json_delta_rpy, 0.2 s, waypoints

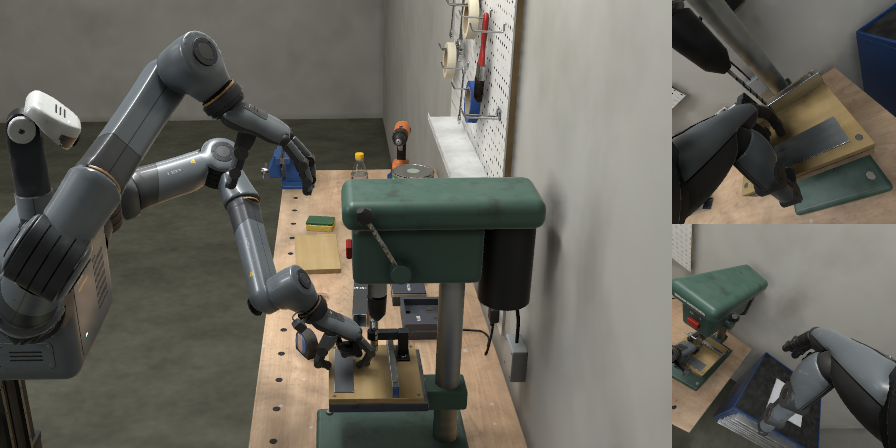R 475 -144 742, 0 0 -100, 100 0 0, 96, tips 17 -13 122, 29 106 124, 6 107 125, -18 107 121. L 592 128 216, 0 -1 -100, -99 -17 0, 32, tips 17 -12 109, 27 -78 109, 6 -44 75, -13 -40 66. Camera 574 -1389 1221, 0 91 -41, 100 -1 -1

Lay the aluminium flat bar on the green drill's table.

{"right": {"position": {"x": -0.1, "y": 0.2, "z": 0.2}}, "left": {"position": {"x": -6.5, "y": 1.2, "z": 14.8}, "rotation": {"roll": -0.8, "pitch": -0.8, "yaw": -1.0}, "grip": 0.32, "thumb": {"thumb_x": 0.0, "thumb_y": -2.0, "thumb_z": -1.0}, "index": {"index_x": 0.1, "index_y": 0.0, "index_z": 0.0}, "middle": {"middle_x": 0.0, "middle_y": 0.2, "middle_z": 0.1}, "ring": {"ring_x": -0.2, "ring_y": -0.3, "ring_z": -0.8}}}
